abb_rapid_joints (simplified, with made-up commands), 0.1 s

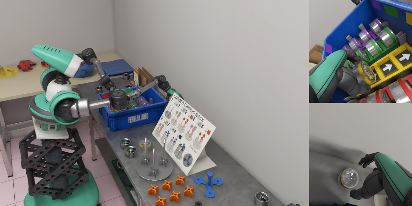R joints 110 18 -89 40 66 -69 44, 786 -210 93, -1 -1 -100, 95 -33 0, 74, tips 15 2 124, 24 91 125, 6 92 126, -10 40 66, -21 39 60. L joints 128 18 -100 115 72 -83 98, 463 -60 89, 0 1 -100, -100 2 0, 60, tips 16 -8 125, 24 -83 126, 6 -82 125, -10 -43 56, -22 -42 51. Torso joints 144. Base. Camera -100 -1698 1059, 39 78 -49, 90 -44 1
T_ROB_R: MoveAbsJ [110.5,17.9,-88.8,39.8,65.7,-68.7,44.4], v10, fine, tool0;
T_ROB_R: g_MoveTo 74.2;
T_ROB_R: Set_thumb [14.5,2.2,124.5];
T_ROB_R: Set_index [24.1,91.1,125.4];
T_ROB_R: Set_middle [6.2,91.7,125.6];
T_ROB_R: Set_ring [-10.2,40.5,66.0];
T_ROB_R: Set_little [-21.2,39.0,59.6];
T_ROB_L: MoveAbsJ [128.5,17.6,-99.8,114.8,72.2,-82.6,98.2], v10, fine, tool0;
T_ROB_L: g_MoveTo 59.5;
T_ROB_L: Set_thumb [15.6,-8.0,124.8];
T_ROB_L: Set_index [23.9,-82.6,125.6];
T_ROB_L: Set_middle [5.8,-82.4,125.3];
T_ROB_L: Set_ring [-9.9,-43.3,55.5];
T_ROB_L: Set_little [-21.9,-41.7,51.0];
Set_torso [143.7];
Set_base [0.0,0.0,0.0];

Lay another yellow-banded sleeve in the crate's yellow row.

T_ROB_R: MoveAbsJ [110.0,18.4,-90.8,41.3,65.8,-67.4,46.4], v100, fine, tool0;
T_ROB_R: g_MoveTo 74.4;
T_ROB_R: Set_thumb [14.4,2.1,124.5];
T_ROB_R: Set_index [24.1,91.2,125.4];
T_ROB_R: Set_middle [6.1,91.8,125.7];
T_ROB_R: Set_ring [-10.3,40.2,65.6];
T_ROB_R: Set_little [-21.5,38.7,59.7];
T_ROB_L: MoveAbsJ [128.6,17.7,-99.6,114.9,72.2,-82.6,98.3], v20, fine, tool0;
T_ROB_L: g_MoveTo 45.0;
T_ROB_L: Set_thumb [18.1,-44.1,117.7];
T_ROB_L: Set_index [22.6,-65.1,123.5];
T_ROB_L: Set_middle [5.4,-64.4,121.2];
T_ROB_L: Set_ring [-10.0,-43.5,55.4];
T_ROB_L: Set_little [-21.5,-41.7,51.0];
